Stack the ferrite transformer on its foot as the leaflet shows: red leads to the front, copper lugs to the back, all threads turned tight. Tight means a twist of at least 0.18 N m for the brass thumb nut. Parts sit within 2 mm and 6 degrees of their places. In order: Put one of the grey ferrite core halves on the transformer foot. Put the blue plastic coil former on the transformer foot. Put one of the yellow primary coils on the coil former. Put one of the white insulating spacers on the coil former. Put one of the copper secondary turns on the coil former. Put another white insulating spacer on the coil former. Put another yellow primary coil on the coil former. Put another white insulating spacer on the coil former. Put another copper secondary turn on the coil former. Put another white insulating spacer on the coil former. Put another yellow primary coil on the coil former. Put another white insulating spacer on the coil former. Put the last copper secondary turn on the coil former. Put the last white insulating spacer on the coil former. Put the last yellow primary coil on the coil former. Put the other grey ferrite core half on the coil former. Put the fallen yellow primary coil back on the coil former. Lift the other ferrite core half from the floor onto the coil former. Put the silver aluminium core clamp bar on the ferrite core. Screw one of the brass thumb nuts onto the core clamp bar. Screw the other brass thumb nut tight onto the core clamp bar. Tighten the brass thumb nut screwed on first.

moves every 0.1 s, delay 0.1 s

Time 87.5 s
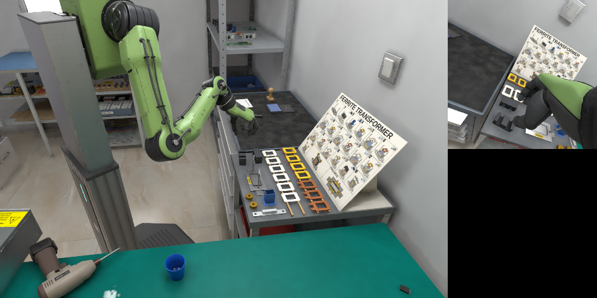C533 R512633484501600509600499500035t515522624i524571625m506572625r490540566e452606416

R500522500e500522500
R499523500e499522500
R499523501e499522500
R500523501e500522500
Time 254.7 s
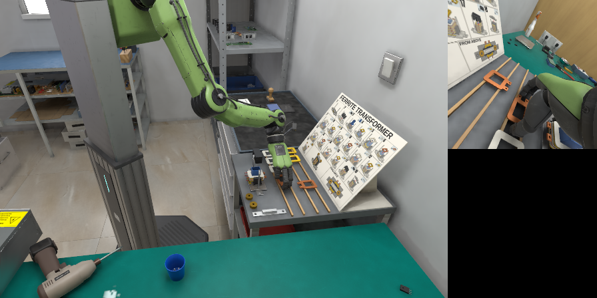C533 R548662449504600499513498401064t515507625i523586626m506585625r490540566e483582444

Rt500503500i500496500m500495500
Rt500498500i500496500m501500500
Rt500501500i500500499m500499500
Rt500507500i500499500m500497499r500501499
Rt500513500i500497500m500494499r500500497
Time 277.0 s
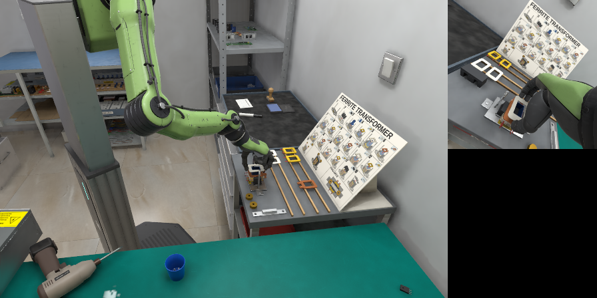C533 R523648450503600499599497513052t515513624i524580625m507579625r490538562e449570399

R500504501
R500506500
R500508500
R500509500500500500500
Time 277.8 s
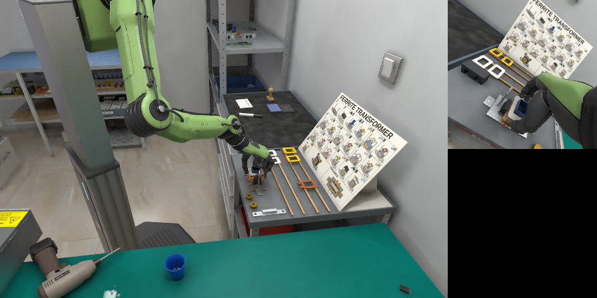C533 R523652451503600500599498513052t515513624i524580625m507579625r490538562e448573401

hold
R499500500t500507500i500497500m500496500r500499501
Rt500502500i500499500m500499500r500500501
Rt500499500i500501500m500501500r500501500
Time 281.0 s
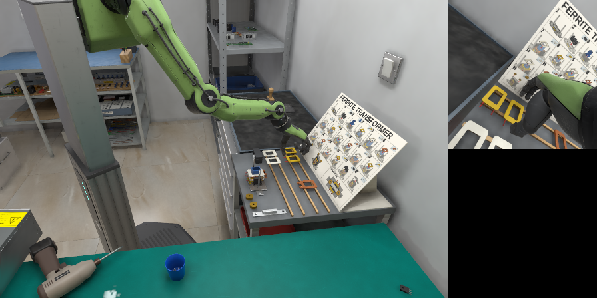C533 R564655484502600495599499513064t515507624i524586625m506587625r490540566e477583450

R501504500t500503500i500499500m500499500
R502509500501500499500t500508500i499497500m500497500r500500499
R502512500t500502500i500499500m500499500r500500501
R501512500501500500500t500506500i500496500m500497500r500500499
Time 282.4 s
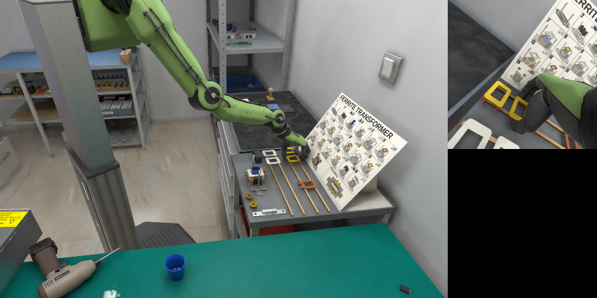C533 R565662484503600498599498513051t515514624i524579625m506579625r490540566e480582454

Rt500499500i500500499m500495500
Rt500504500i500499500m500499500r500500499
Rt500509499i500497500m500499499r500500497
Rt500514499i499495500m500497499
Rt500512499m500495499r500500497
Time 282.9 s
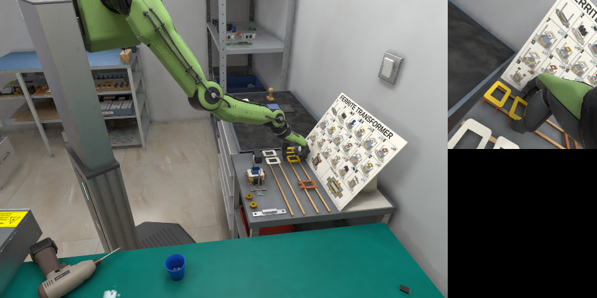C533 R565661484503600498599498513049t515515624i524578626m506578625r490540564e480582454

Rt501512499i499493499m500493499r500500497
Ri500492499r500500497
Rr500500497
Rr500500497
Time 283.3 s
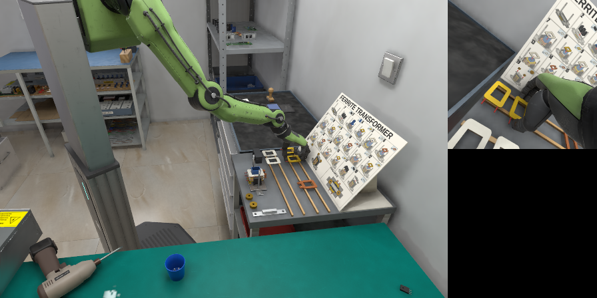C533 R565661484503600498599498513048t515515625i524577625m506578625r490540560e480582454

Rr500499501
Ri499494499r499499501
hold
Rr500499501
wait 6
R499494499
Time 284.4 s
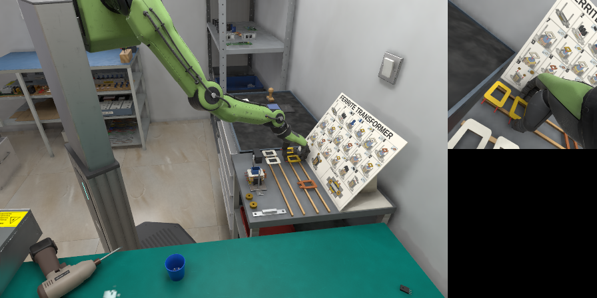C533 R565661484503600498599498513048t515515625i524577625m506577625r490539561e480582454

R498487498500501500500
R493483494499502499500
R486482489
R476482481499502499500
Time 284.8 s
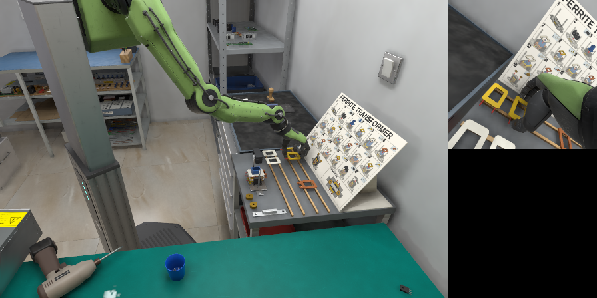C533 R563656482503600497599497511048t515515625i524577625m506577625r490539561e475584446

R467482475499503499500
R462483472
R460483471499501499500
R460484470
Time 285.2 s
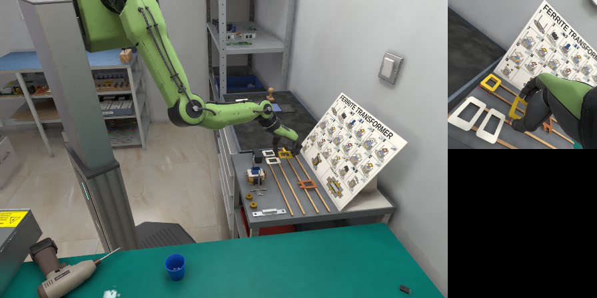C533 R549648471505600495600495508048t515515625i524577625m506577625r490539561e462584426

R460485470499500499500
R460485471499499500500
R461488471500498501500
R466500475501497502500
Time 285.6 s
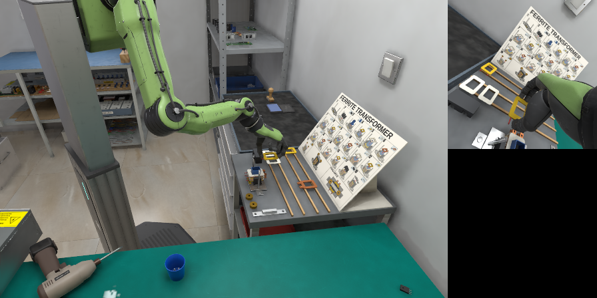C533 R532641458506600494599495509048t515515625i524577625m506577625r490539561e454573404

R473511480501497503500
R484515489
R494514497500499502500
R499510501500500501500
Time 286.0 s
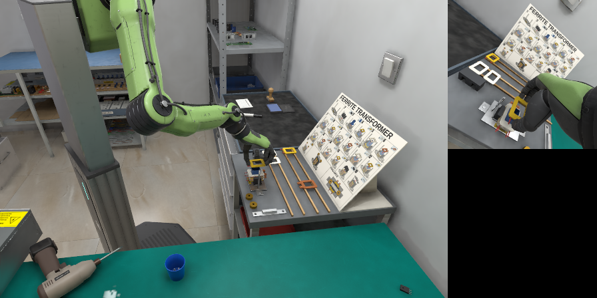C533 R523644451503600496599497513048t515515625i524577625m506577625r490539561e450570399

R500505500
hold
hold
hold
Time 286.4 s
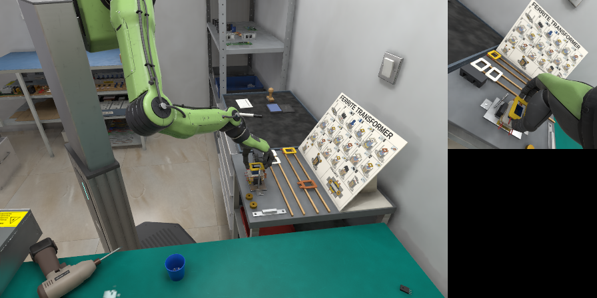C533 R523647451503600496599498512048t515515625i524577625m506577625r490539561e450571399

hold
R499502501
R499503501501500500500
R500503501
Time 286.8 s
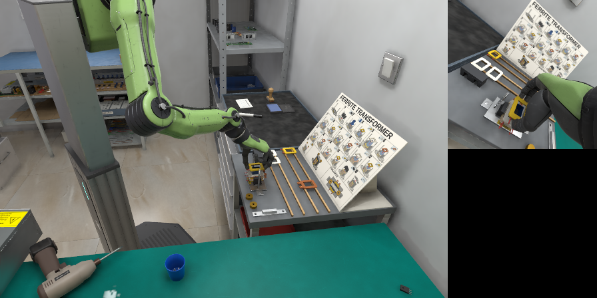C533 R523647451502600496599498513048t515515625i524577625m506577625r490539561e450571400

R500503500
R500505500
R500507500
R500508500500500501500
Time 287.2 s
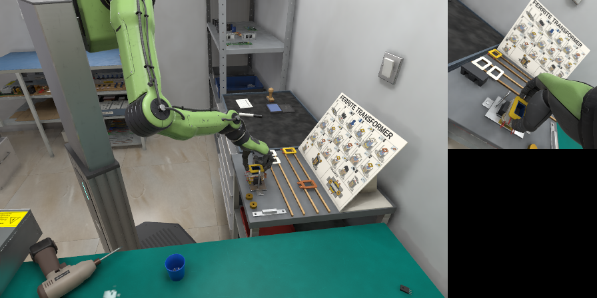C533 R523650451502600497599498513048t515515625i524577625m506577625r490539561e449572401

R500508501
R500505500
hold
hold
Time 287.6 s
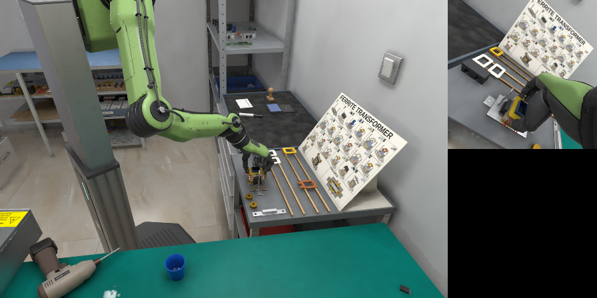C533 R523652451501600497599499513048t515515625i524577625m506577625r490539561e448574402

hold
Rt501509499i500496499m500495499r500499501
Rt500503500i500498500m500498500r500499500
Rt500499500i500501500m500501500r500501500
Rt500498500i500502500m500502500r500501499
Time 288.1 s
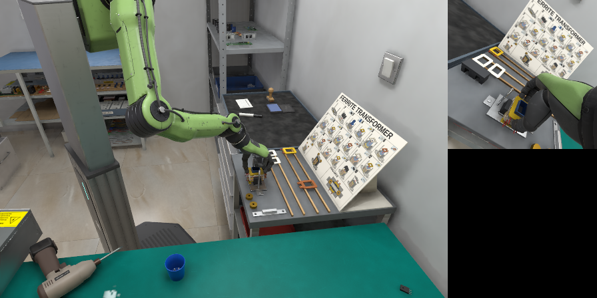C533 R523652451501600497599499513049t515513625i524578625m506578626r490538561e448574402

Rt500497500i500504500m500504500
Rt500496500i500505500m500505500
Rt500495500i500506500m500506500r500500503
Rt500497500r500501504
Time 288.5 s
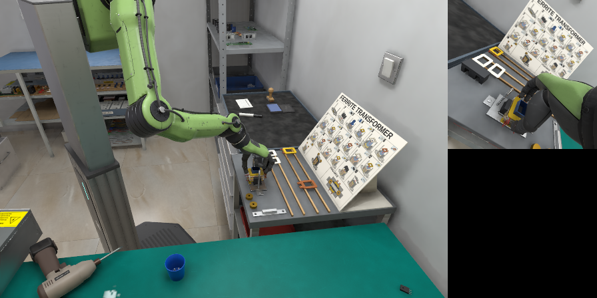C533 R523652451501600497599499513059t515509625i524583625m506583625r490539561e448574402

Rr500501504
hold
R500499501
R500491501
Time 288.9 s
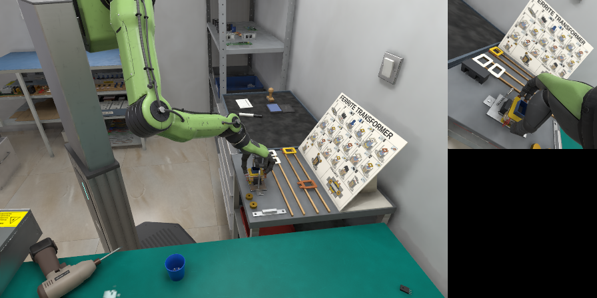C533 R523652451501600497599499512063t515508625i524585625m506585626r490540565e448574402

R501482502500500499500r500500501
R507473508500501498500
R515469517500503497500
R525475528499504497500
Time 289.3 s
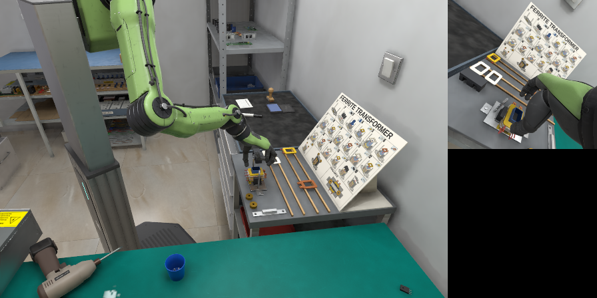C533 R526641455505600497599496510063t515508625i524585625m506585626r490540566e452571401

R532487535500503498500
R531506533501502500500
R524522525501501502500
R513526513502500502500
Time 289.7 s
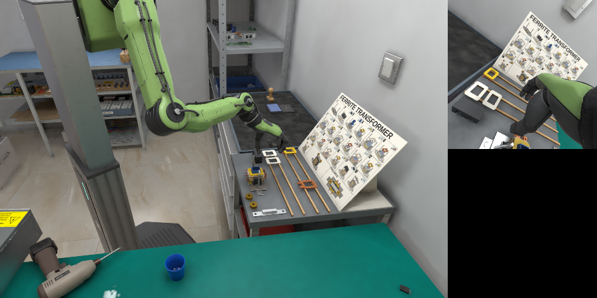C533 R537641467505600497600495507063t515508625i524585625m506585626r490540566e456580414

R505522503
R501513499501500500500
R500504499
R500500500500500500500
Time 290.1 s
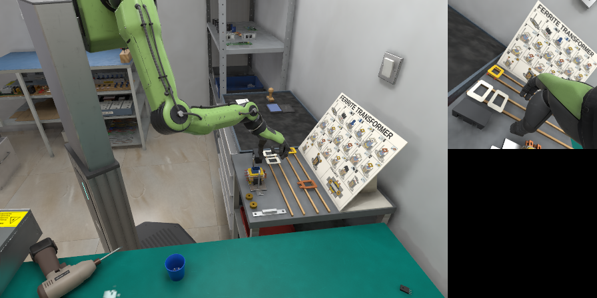C533 R540649469503600499600497507063t515508625i524585625m506585626r490540566e457584422

hold
B500500501
B500500508
B500500519
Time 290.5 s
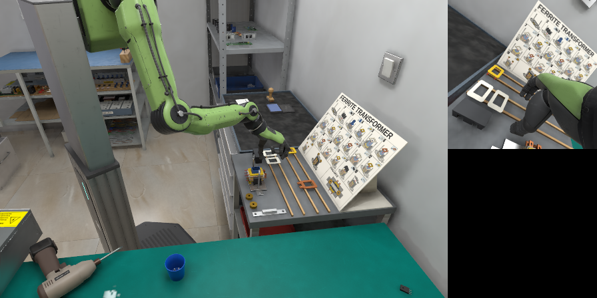C533 R540649470503600499600497508063t515508625i524585625m506585626r490540566e458584423

B500500523
B500500515
hold
hold
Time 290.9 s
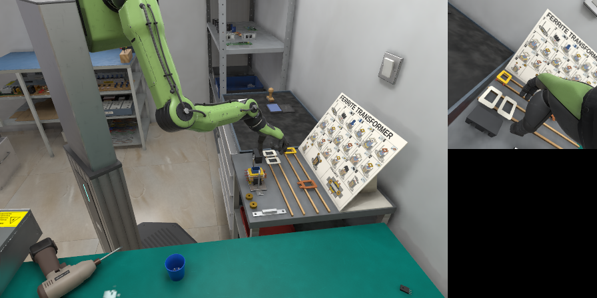C533 R540649477503600499599497512063t515508625i524585625m506585626r490540566e460584426

hold
hold
hold
R504506506t500501500i500499501m500499500
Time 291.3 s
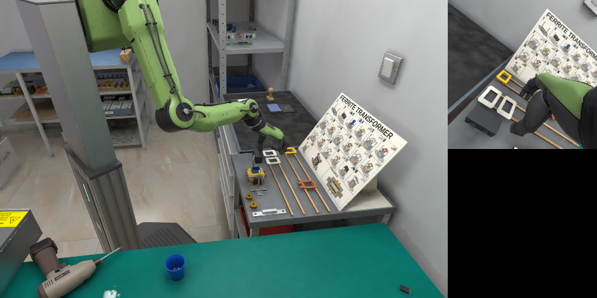C533 R540649477503600499599497512063t515508625i524585625m506585626r490540566e460584425

R508512510501500501500t500502500i500497501m500498500
R509512510t500509499i499494500m500495499r500501498
R508509508t500502500i500500499m500498500r500501500
R505506505t500499500m500501500
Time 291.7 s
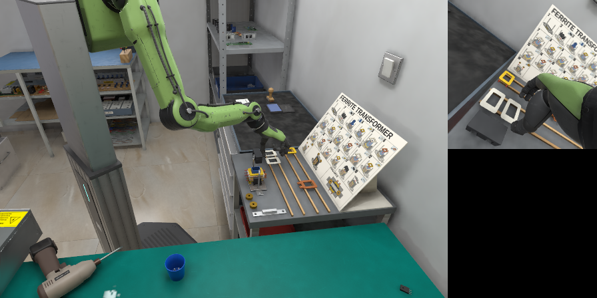C533 R543654481502600500599498512053t515513624i523581625m506582625r490541565e462586432

R502503502500500500500t500496500i500503500r500500501
R500501501
hold
R500500500
hold
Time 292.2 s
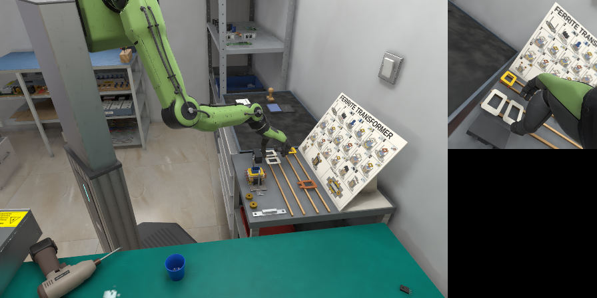C533 R544655481502600500599498512060t515509624i523584625m506584625r490541566e463586434

R500501500
R500507500501500500500
R500514501502500500500
R500517501502500500500
R500515500502500500500
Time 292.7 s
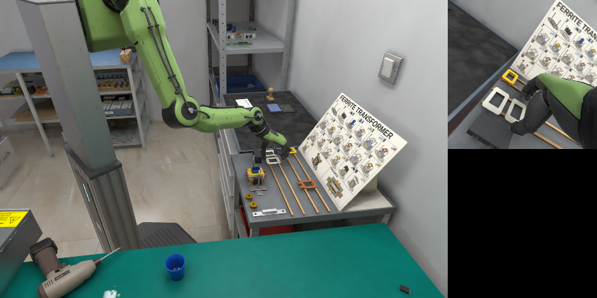C533 R544659481502600502599498512059t515510624i523584625m506584625r490541566e463586435

R500508500
hold
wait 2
Rt500506500i500495500m500495500
hold
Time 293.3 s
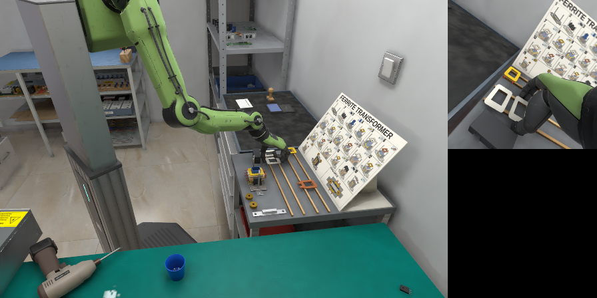C533 R544662482502600503599498512059t515510624i523584625m506584625r490541566e463587436

Ri500495500m500495500
Rt500501500i500499500m500499500
Rt500506500i500498500m500498500r500500499
Rt500510499i500497500m500496499r500500497
hold
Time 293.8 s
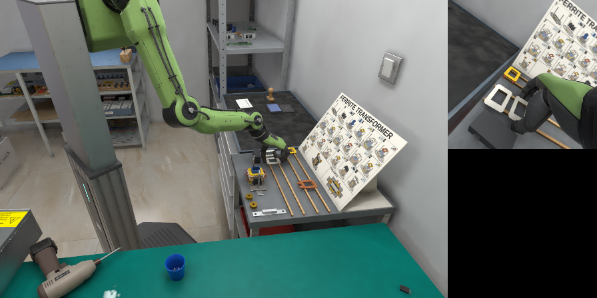C533 R544662481502600503599498512053t515513624i524581625m506581626r490541565e463587436

Ri500495500m500495499r500500497
R500500500r500500497
hold
Rr500500497
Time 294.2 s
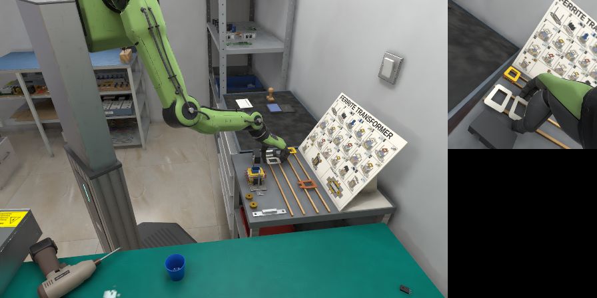C533 R544662481502600503599498512052t515513624i524580626m506581625r490541561e463587436

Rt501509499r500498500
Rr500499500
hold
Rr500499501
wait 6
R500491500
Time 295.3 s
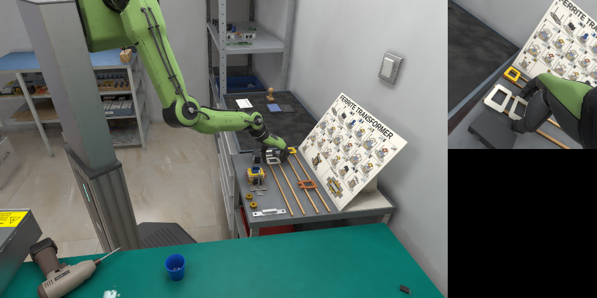C533 R544662481502600503599498512052t515513624i524580626m506581625r490538561e463587436

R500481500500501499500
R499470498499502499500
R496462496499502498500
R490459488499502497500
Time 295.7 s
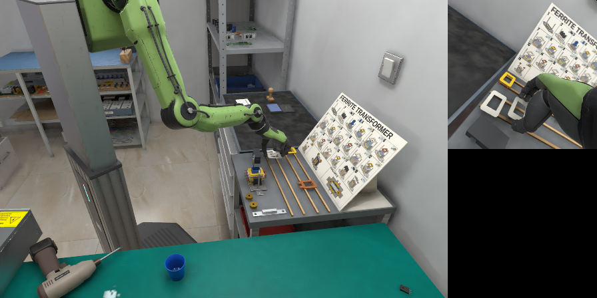C533 R544649480504600502599496510042t516520624i524577626m506577625r490538561e462585430

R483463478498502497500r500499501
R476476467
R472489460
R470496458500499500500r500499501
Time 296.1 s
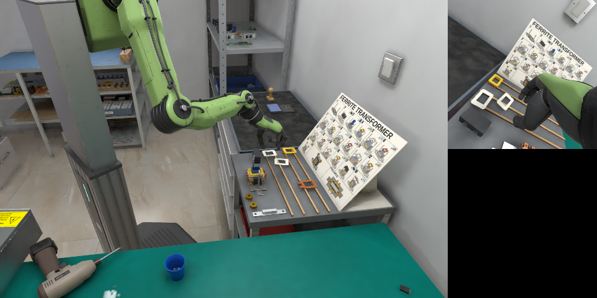C533 R534638467507600500599493508039t516522623i524576626m506576625r490537562e459575409

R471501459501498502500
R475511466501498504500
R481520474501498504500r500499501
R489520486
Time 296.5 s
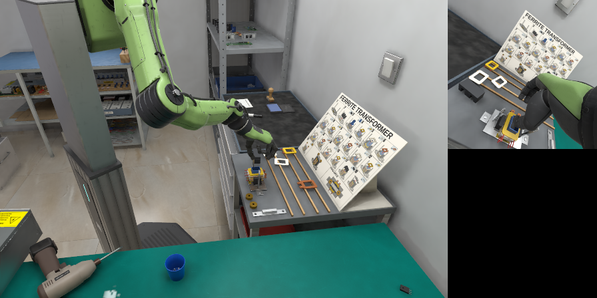C533 R524642452503600502599497511039t516522623i524576626m506576625r490536563e458562395

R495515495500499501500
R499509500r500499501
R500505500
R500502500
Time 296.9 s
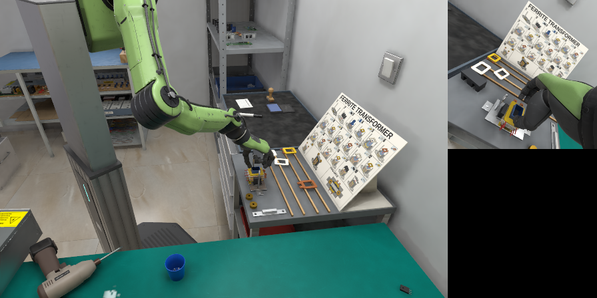C533 R523647451502600502599498512039t516522623i524576626m506576625r490535565e455564396

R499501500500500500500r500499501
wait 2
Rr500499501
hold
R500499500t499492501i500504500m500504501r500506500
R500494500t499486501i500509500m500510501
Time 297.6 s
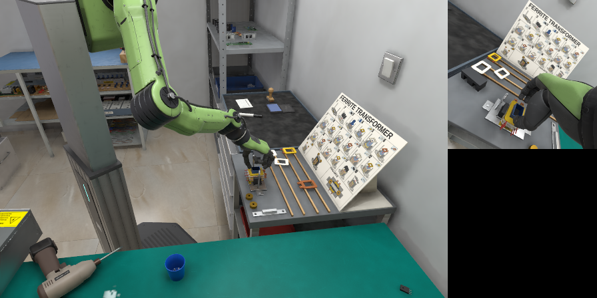C533 R523647451502600502599498512039t516522623i524576626m506576625r490534566e455564396

R500489500
R500492500m500505500
hold
hold
